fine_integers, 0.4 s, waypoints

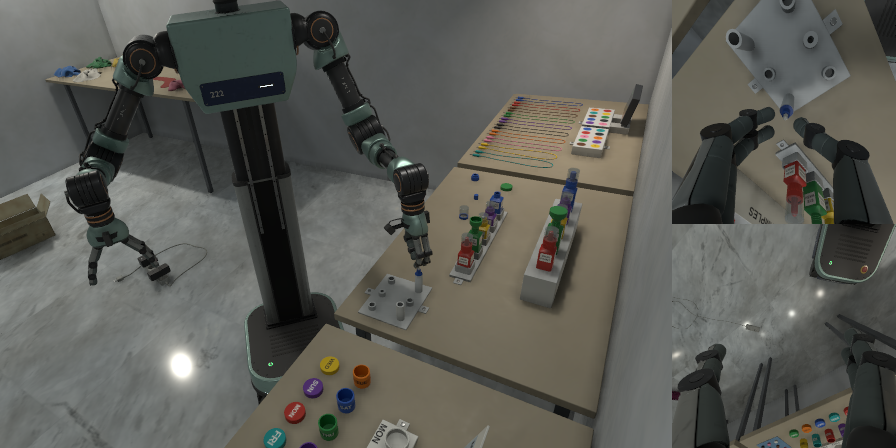R 410 -387 222, 0 0 -100, -21 98 0, 126, tips 0 -75 146, 12 74 147, -12 74 147. L 503 360 123, 9 4 -99, -99 -9 -10, 20, tips 0 19 146, 12 -18 147, -12 -18 147. Base. Camera 1419 -7 897, -82 14 -55, 23 97 -9
41022,-38658,22205,-3372,31214,-19,12610,0,-7492,14557,1151,7367,14672,-1152,7368,14672,50290,36025,12305,-22499,20591,-695,2017,0,1926,14554,1151,-1798,14658,-1152,-1805,14670,0,0,0

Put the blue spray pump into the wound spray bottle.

41037,-38678,22187,-3279,31235,-35,12610,0,-7487,14560,1152,7361,14675,-1152,7361,14675,50266,35934,9971,-22661,20520,-668,2033,0,1937,14585,1151,-1835,14669,-1152,-1793,14691,42,93,-1
